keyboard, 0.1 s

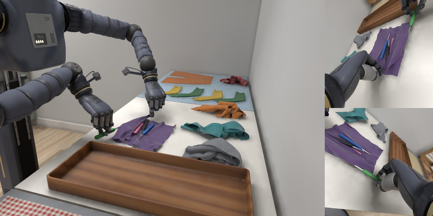R -189 363 740, 2 100 -1, 90 -2 -44, 0, tips 16 36 123, 16 58 124, 7 45 63, -10 42 56, -22 42 51. L -31 370 939, 2 100 -3, -37 4 93, 0, tips 10 -42 124, 17 -49 125, 7 -45 63, -10 -43 56, -22 -42 51. Base. Camera 401, 1 34 94, 100 -4 0

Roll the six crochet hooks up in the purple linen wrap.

R> d1 r5 q1 thumb -1 0 -1 ring 0 1 -1 L> a4 r1 w1 q1
